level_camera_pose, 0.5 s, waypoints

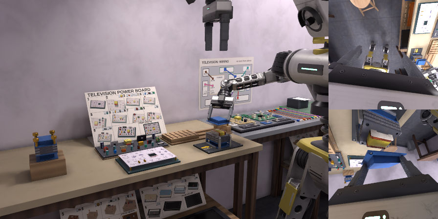R 264 344 1323, -32 68 -66, 90 0 -43, 88. L 152 -3 834, 0 100 0, -19 0 98, 110. Base. Camera 489, 0 22 98, 100 2 0
R566586581468568434590500457088 L538499458500600500481500598110 B500500500

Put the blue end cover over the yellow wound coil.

R566595581468568434590501457078
